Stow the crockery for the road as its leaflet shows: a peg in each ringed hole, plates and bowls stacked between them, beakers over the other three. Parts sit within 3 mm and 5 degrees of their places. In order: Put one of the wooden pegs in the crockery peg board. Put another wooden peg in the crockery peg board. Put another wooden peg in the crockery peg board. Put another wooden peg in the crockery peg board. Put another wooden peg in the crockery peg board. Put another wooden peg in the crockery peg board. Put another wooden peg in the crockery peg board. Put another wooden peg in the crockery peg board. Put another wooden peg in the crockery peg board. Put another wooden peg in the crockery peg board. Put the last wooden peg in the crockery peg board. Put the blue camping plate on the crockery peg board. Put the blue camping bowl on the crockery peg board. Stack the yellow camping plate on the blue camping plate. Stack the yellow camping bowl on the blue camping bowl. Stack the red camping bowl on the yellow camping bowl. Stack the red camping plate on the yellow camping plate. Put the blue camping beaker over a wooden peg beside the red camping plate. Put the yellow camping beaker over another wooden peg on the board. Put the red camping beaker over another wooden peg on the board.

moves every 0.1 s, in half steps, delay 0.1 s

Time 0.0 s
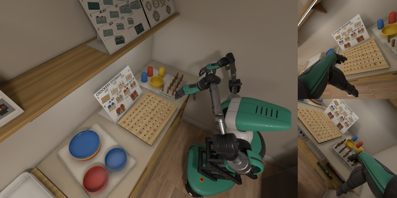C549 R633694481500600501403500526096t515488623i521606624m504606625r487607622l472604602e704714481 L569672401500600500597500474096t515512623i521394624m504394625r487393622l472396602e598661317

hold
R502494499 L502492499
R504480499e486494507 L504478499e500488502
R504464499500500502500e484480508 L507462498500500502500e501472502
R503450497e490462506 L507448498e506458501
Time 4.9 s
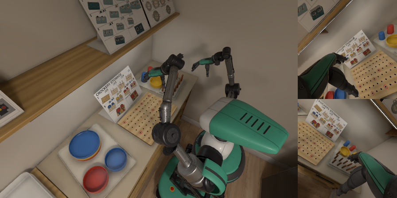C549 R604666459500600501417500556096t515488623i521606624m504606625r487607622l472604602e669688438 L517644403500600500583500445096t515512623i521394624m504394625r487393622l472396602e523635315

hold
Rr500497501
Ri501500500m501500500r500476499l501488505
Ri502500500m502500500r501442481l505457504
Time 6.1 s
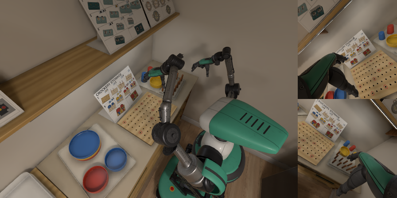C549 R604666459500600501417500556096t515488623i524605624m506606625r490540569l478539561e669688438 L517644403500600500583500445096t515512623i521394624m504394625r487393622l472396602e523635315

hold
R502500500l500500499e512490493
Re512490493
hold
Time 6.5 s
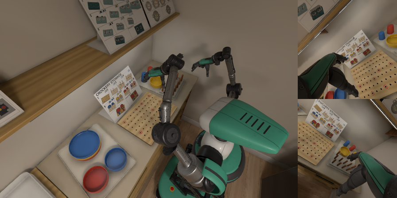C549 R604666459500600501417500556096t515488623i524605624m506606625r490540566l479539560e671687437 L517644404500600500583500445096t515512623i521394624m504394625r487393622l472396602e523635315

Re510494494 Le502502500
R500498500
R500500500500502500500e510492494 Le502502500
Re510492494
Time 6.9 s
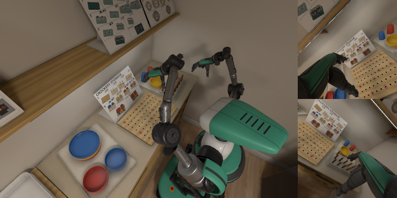C549 R604666459500600501417500555096t515488623i524605624m506606625r490540566l478539560e673686436 L517644403500600500583500445096t515512623i521394624m504394625r487393622l472396602e523635315

Re510488492
R502496499e513488491 Le502498500
Re511490490
Re511490490
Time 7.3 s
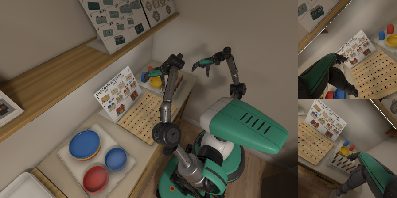C549 R604666458500600500417500556096t515488623i524605624m506606625r490540566l478539560e675684434 L517644403500600500583500445096t515512623i521394624m504394625r487393622l472396602e523635315

Le498504501
Re506494493
hold
hold
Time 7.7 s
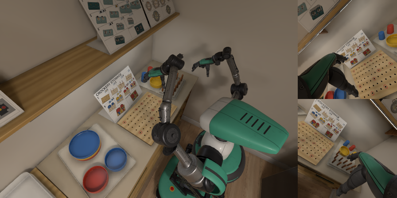C549 R604666459500600500417500556096t515488623i524605624m506606625r490540566l478539560e677683433 L517644403500600500583500445096t515512623i521394624m504394625r487393622l472396602e523635315

hold
hold
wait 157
R498500500500498500500
R494502499500496500500
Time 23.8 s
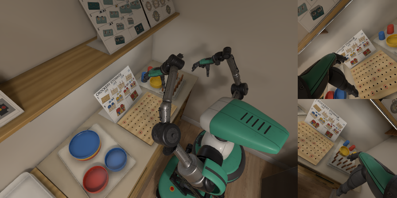C549 R604666459500600500417500556096t515488623i524605624m506606625r490540566l478539560e677682432 L517644403500600500583500445096t515512623i521394624m504394625r487393622l472396602e523635315

R492506500500494500500
R490508500498492500500
R490508500498492500500
R486508499498490500500e492506508
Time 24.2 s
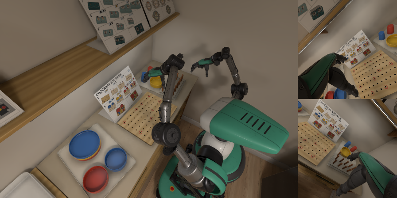C549 R602667458500600500414500552096t515488623i524605624m506606625r490540566l478539560e677682433 L517644403500600500583500445096t515512623i521394624m504394625r487393622l472396602e523635315

R484510498498488500500e492508508
R482510498498486500500e492506508
R480510497498486501500e492504508
R479512495498484501500e491504510
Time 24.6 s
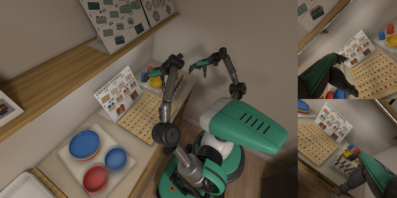C549 R598669458501600498410501544096t515488623i524605624m506606625r490540566l478539560e675683434 L517644404500600500583500445096t515512623i521394624m504394625r487393622l472396602e523635315

R477514494498482500500e489504510
R472512495500482500500e485504511 Le498500500
R471514493500482500500e487502511
R471510493500480500500e489498510
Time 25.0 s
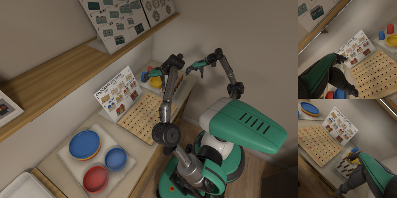C549 R593672457501600498405502532096t515488623i524605624m506606625r490540566l478539560e672684436 L517644403500600500583500445096t515512623i521394624m504394625r487393622l472396602e523636315

R471516491498478500500e486500509 Le498504501
R471512491500478500500e486498509
R471510491502480500500e488494507
R473514492500480498500e486496509 Le501496496
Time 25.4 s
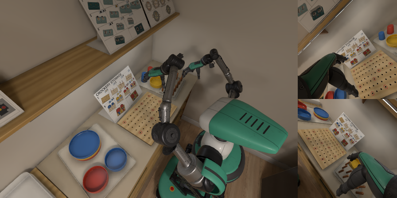C549 R587675455502600498401503517096t515488623i524605624m506606625r490540566l478539560e670684438 L517644404500600500583500445096t515512623i521394624m504394625r487393622l472396602e523636315

R473510492500480498500e487492509
R473510492502478500500e490488508
R475516494502480499500e492492506
R479512495502482499500
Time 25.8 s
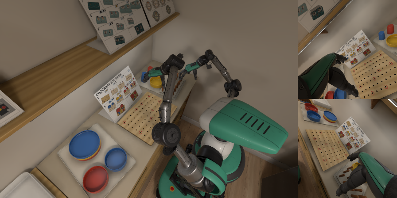C549 R582678454504600499400504502096t515488623i524605624m506606625r490540566l478539560e667682439 L517644403500600500583500445096t515512623i521394624m504394625r487393622l472396602e523636315

R482512498502482500500
R484512498502482500500
R487512501504484499500
R491512502504486501500e498492501
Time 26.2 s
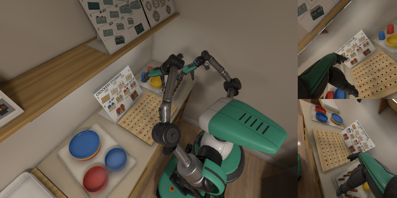C549 R578680453505600501401505489096t515488623i524605624m506606625r490540566l478539560e666680440 L517644403500600500583500445096t515512623i521394624m504394625r487393622l472396602e523636315

R495512505502488500500e502498500
R498512508502490500500e502500500
R500514510502492500500e500506500
R503514513501492502500e502508499
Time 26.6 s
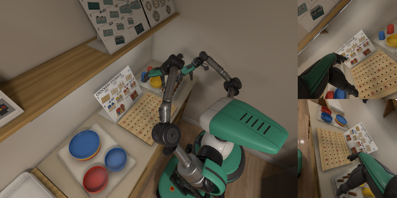C549 R577683455505600504402505480096t515488623i524605624m506606625r490540566l478539560e665679440 L517644403500600500583500445096t515512623i521394624m504394625r487393622l472396602e523636315

R505516514500492502500e504512499
R507514514499494504500e505514497
R511516515499496504500e505520497
R511514515499496504500e535456473 Le502502500
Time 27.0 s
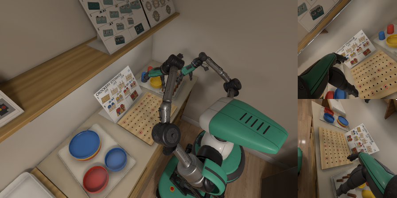C549 R578686458502600504403503476096t515488623i524605624m506606625r490540566l478539560e666681440 L517644403500600500583500445096t515512623i521394624m504394625r487393622l472396602e523636315

R511516515499496504500e519498490
R512520517499496506500e540446471 Le500500500
R516524520499496506500e542450469 Le500500500
R517524523498496508500e540452471 Le500500500
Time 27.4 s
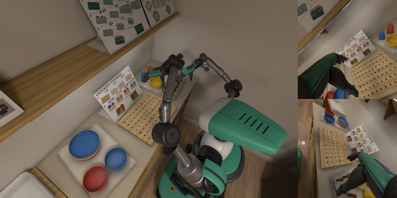C549 R579689460499600502404500473096t515488623i524605624m506606625r490540566l478539560e668683439 L517644403500600500583500444096t515512623i521394624m504394625r487393622l472396602e523636315

R514520518497498505500e533456473 Le500500500
R509516513497498505500e528460478 Le500500500
R508518510497498505500e526462479 Le500500500
R508516510497498505500e526464479 Le500500500
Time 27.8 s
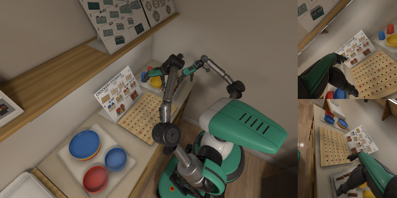C549 R582694464494600500404494471096t515488623i524605624m506606625r490540566l478539560e672683436 L517644404500600500583500445096t515512623i521394624m504394625r487393622l472396602e523636315

R508514510497500505500e523464481 Le500500500
R506514508497500505500e521466482 Le500500500
R505514505497498505500e518468484 Le500500500
R503512505e516470485 Le500500500
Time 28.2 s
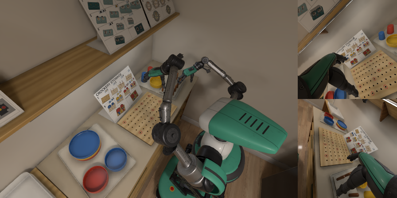C549 R583697465490599498405490471096t515488623i524605624m506606625r490540566l478539560e674685435 L517644403500600500583500445096t515512623i521394624m504394625r487393622l472396602e523636315

R503510505499500504500e515470487 Le500500500
R501508502499500504500e513472489 Le500500500
R502506500e513472491 Le500500500
R502504500e510472492 Le500500500
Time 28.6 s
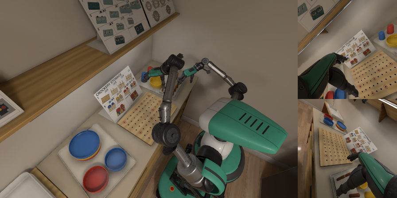C549 R584699466487599497405487471096t515488623i524605624m506606625r490540566l478539560e676685434 L517644403500600500583500445096t515512623i521394624m504394625r487393622l472396602e523636315

R501502502500500502500e510472492 Le500500500
Re508470494 Le500500500
R500500500e508470494 Le500500500
Re490518506
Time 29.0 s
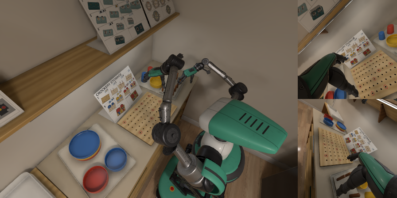C549 R584700466487599496405486471096t515488623i524605624m506606625r490540566l478539560e676686433 L517644403500600500583500445096t515512623i521394624m504394625r487393622l472396602e523636315

Re490518506
Re507470496 Le500500500
Re507470496 Le500500500
R502498500e508470494 Le500500500
R506498501e508470492 Le500500500
R508500502e510470492 Le500500500
R507500504e510470492 Le500500500
Re508470494 Le500500500
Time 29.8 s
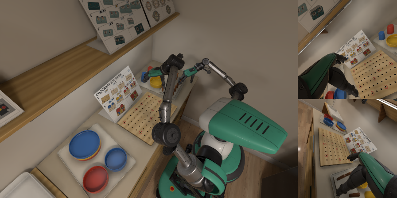C549 R585700467487599497405486471096t515488623i524605624m506606625r490540566l478539560e676686433 L517644403500600500583500445096t515512623i521394624m504394625r487393622l472396602e523636315

R502500500e508468494 Le500500500
Re490518506
Re488524507
hold
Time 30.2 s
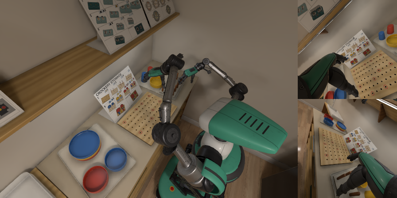C549 R585700467487599496405486471096t515488623i524605624m506606625r490540566l478539560e677686433 L517644403500600500583500445096t515512623i521394624m504394625r487393622l472396602e523636315

hold
hold
Re497506503
Re492514506
R498500500e490520506 Le500502502
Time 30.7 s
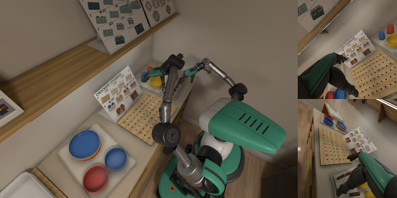C549 R585700467487599497405486471096t515488623i524605624m506606625r490540566l478539560e676687433 L517644403500600500583500445096t515512623i521394624m504394625r487393622l472396602e523636315

R498498500e488520505
Re491520504
R500502498498498500500
Re491518504
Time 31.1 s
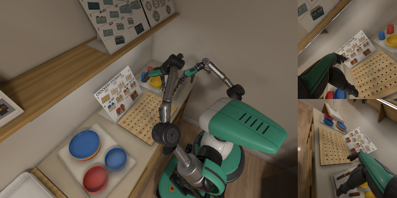C549 R585700467487599497405486471096t515488623i524605624m506606625r490540566l478539560e675691434 L517644403500600500583500445096t515512623i521394624m504394625r487393622l472396602e523636315

Re488522505
R498498500e488522505
Re488518505
R499500498e486524505
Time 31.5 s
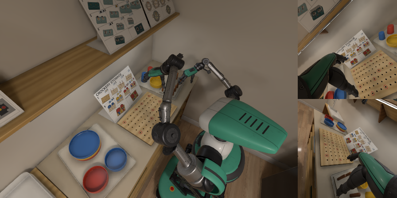C549 R585700467487599496405486470096t515488623i524605624m506606625r490540566l478539560e673694435 L517644404500600500583500445096t515512623i521394624m504394625r487393622l472396602e523636315

Re485528505
Re485526505
Re480530506
R498500500e478532505
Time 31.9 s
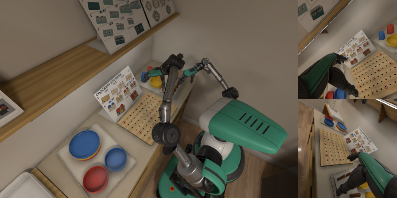C549 R586700467487599496405486471096t515488623i524605624m506606625r490540566l478539560e669700436 L517644403500600500583500445096t515512623i521394624m504394625r487393622l472396602e523636315

Re474532506
R499500498500498500500e470534507
Re461538507
R499500498e464534506
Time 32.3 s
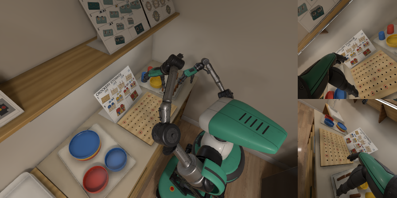C549 R586700467487599496405486471096t515488623i524605624m506606625r490540566l478539560e664707437 L517644403500600500583500445096t515512623i521394624m504394625r487393622l472396602e523636315

R498498500e479518503
Re491506502
hold
hold
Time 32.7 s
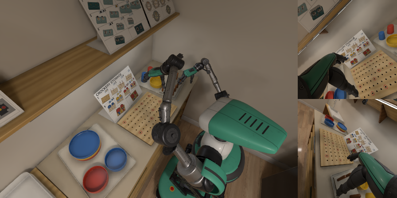C549 R585700467487599496405486471096t515488623i524605624m506606625r490540566l478539560e659711438 L517644403500600500583500445096t515512623i521394624m504394625r487393622l472396602e523636315

hold
R493506504t500504501i500493501m500496500
R483512510t500510501i500487501m500490500
R478520513t500511501i500486501m500488500
R478524513t500513500i500489500m500488500
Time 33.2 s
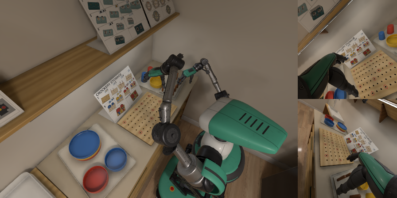C549 R584701468487599496405486471093t515492624i524598626m506602625r490540566l478539560e659711438 L517644403500600500583500445096t515512623i521394624m504394625r487393622l472396602e523636315

R480528514500502500500t500512500i500489500m500488500
R480528514t500513500i500489500m500488500
R478528513t500514500i500489500m500488500
R478526513t500512500i500489500m501488500
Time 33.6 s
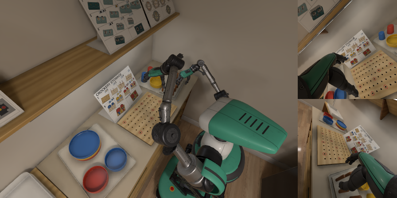C549 R579707471487599496405487471062t515508624i524583626m506586625r490540566l478539560e658711439 L517644403500600500583500445096t515512623i521394624m504394625r487393622l472396602e523636315

R478526515t500510500i500495500m501489500
R478528513t500502500i500496500m500495500
R478528513t500502500i500498500m500497500
R478528513502502500500i500497500m500498500
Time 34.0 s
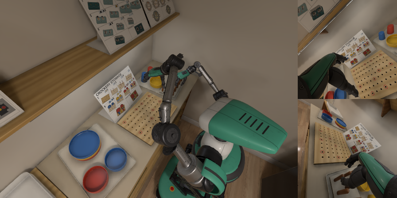C549 R575713474487599496405487471039t515520624i524574626m507573625r490540566l478539560e656711439 L517644403500600500583500445096t515512623i521394624m504394625r487393622l472396602e523636315

R478528515t500509499i499494499m500495499r500501498l500500498
R480528514t500501500i500499500m500499500r500501500l501500500
R485530511i500501500m500501500e496504499
R490530506t500497500l500500501
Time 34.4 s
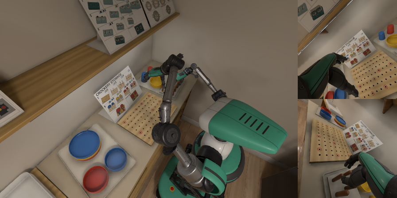C549 R570719477487599496405487472030t515524624i523569625m506570625r490540565l479539558e654712440 L517644403500600500583500445096t515512623i521394624m504394625r487393622l472396602e523636315

R495520503t500499500i500502500
hold
hold
hold
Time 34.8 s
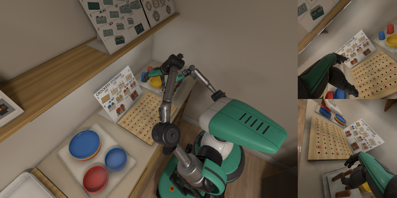C549 R569723478487599497405487472036t515522624i524572625m507572625r490541566l478539559e653713440 L517644403500600500583500445096t515512623i521394624m504394625r487393622l472396602e523636315

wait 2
R497498497
R493498496
R491498496
R493498496
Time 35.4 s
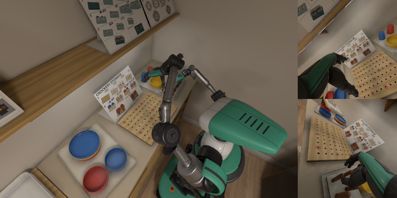C549 R568723478487599497405487472036t515522624i524572625m507572625r490541566l478539560e653713440 L517644403500600500583500445096t515512623i521394624m504394625r487393622l472396602e523636315

hold
hold
hold
R511528505t500505500i500495500m500495500
R519554509
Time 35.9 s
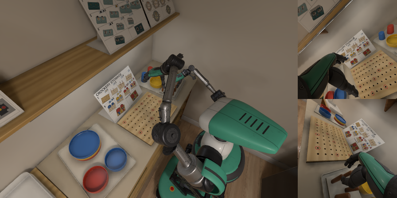C549 R567723477487599497405487472036t515522624i524572625m507572625r490541566l478539560e653713440 L517644403500600500583500445096t515512623i521394624m504394625r487393622l472396602e523636315

R515558506i500495500m500495500
R508540502t500504500i500496500m500496500
R502520500500500500500t500502500i500498500m500498500
R500506500t501509498i499495499m500495499r500500498l501500498
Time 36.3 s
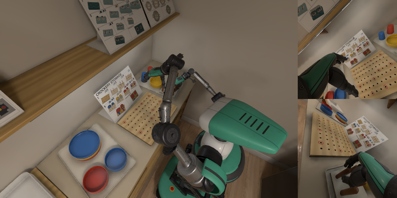C549 R570733479487599496405486472025t515527624i524566625m506566625r490541566l478539560e655717437 L517644404500600500583500445096t515512623i521394624m504394625r487393622l472396602e523636315

Rt499500500i500499500m500499500r500499500l501500500
Rt500506499i500496499m500496499r500500499l500500499
Rt499497501i501502500m500502500r500500501l500500501
Rt500505501i498496500m498496501
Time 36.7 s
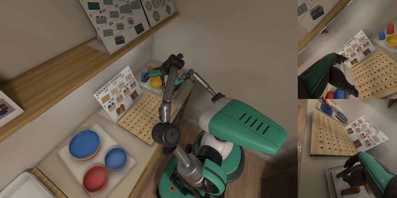C549 R570734479487599496405486472017t515531624i523563625m507563625r490540565l479539559e655718437 L517644403500600500583500445096t515512623i521394624m504394625r487393622l472396602e523636315

Rt500506501i498496500m498495500
Rt501508500i498496500m498494499
Rt501511499i499495500m499492497
Rt501515496m499491496
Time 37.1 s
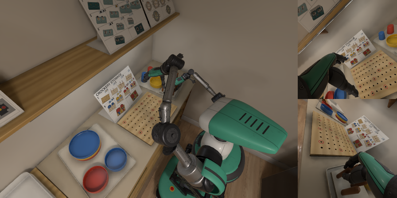C549 R570734479487599496405486472012t515534625i522560625m504561626r490540566l479539559e655717437 L517644403500600500583500445096t515512623i521394624m504394625r487393622l472396602e523636315

Rt500517495
Rt499518495i499493498
Rt498518494
Rt497518494
